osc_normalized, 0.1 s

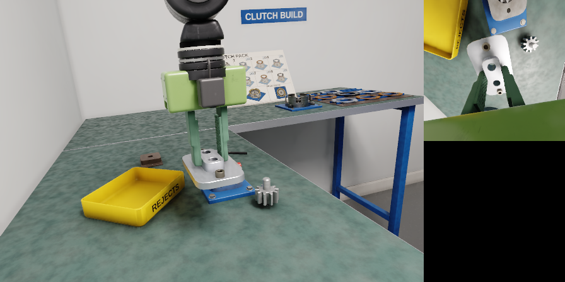R 937 172 105, 0 0 -100, -93 -37 0, 30. Base. Camera 886 571 260, 11 -95 -29, -99 -9 -8

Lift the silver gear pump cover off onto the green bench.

[0.000, 0.046, -0.081, 0.000, 0.000, 0.000, 1.00, 0.000, 0.000, 0.000]
